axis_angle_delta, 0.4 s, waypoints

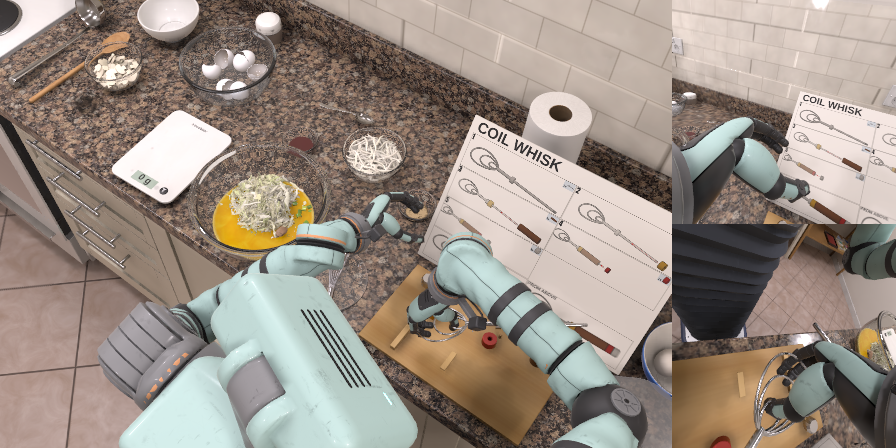R 407 36 91, 24 -30 -92, -51 77 -39, 28, tips 12 17 104, 18 60 104, 3 54 103. L 492 146 212, 53 -67 -53, -80 -60 -4, 50, tips 13 -8 104, 18 -71 105, 4 -71 106. Base. Camera -136 -192 1197, 45 37 -81, 61 -79 -2

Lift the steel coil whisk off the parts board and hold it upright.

right position: 0.1 -2.0 1.1; rotation: -0.46 -0.32 0.83 16.7; gripper: 1.4; thumb: 0.3 2.0 -0.5; index: -0.2 -1.3 -0.2; middle: 0.0 0.0 0.0
left position: -0.1 -0.8 -0.8; rotation: 0.52 0.23 -0.82 6.9; gripper: 5.0; thumb: 0.0 0.1 0.0; middle: 0.0 0.0 0.0
base: 0.0 0.0 0.0
